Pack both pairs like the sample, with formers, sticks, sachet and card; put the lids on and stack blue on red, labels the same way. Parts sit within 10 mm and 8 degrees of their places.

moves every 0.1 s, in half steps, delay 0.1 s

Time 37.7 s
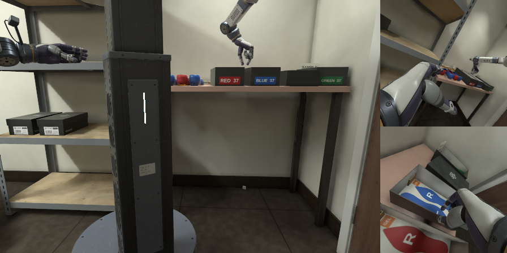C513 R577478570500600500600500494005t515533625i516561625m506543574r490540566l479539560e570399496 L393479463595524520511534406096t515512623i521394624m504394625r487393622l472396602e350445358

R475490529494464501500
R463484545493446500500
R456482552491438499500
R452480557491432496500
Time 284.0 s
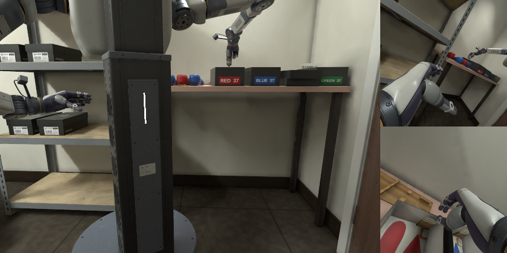C513 R560477604503596527513473595010t516533623i523558624m506558624r490540565l479539559e569419488 L393524463595523520511534407096t515512623i521394624m504394625r487393622l472396602e364497356

R416500480498464503500t499498501i500503501m500503501r500500501l500500501
R391500474497452505500m500505502r500500502
R376504471494446505500i501506502r500500502l500500502e504520505
R370508472494444505500e505534513
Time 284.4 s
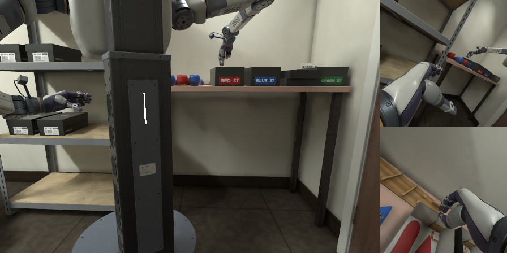C513 R545477600496597525493475596009t515536623i523559625m506560625r490540566l479539559e569418487 L393524463595523520511534407096t515512623i521394624m504394625r487393622l472396602e364497356

R369514471494444505500
R370520472492444504500
R372524473490444503500
R372526473492444501500
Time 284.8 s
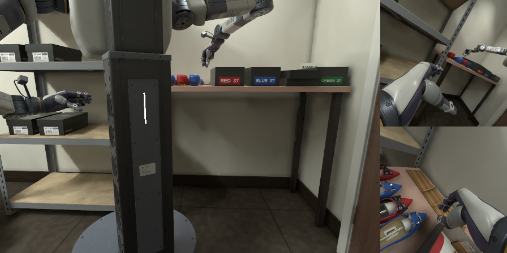C513 R519480594485597517457478588014t515532625i524561625m506561625r490540566l478539559e570425491 L393524463595523520511534407096t515512623i521394624m504394625r487393622l472396602e364497356

R373526471493444503500
R372526473493444503500
R372526473493444500500
R372526473493444500500
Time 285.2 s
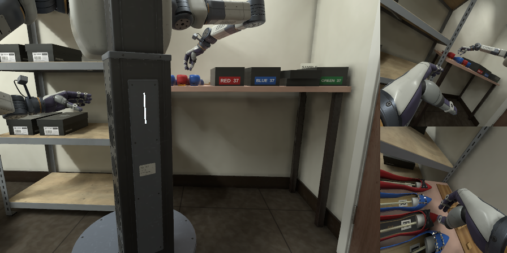C513 R493485588479598505427481566014t515532625i524561625m506561625r490540566l478539559e566433504 L393524463595523520511534407096t515512623i521394624m504394625r487393622l472396602e364497356

R370526472494444498500
R369524473494444498500
R370518472492446497500
R372512473492446497500e409546590
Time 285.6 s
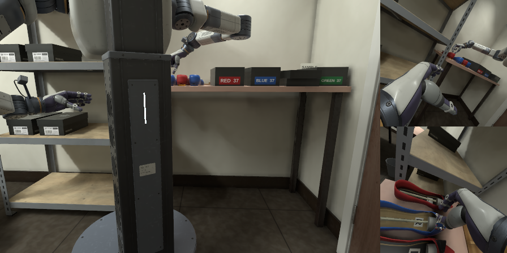C513 R467490582481598492407485533014t515532625i524561625m506561625r490540566l478539559e556444521 L393524463595523520511534407096t515512623i521394624m504394625r487393622l472396602e364497356

R390504476495454497500
R415500481497464498500
R452500488498480499500
hold
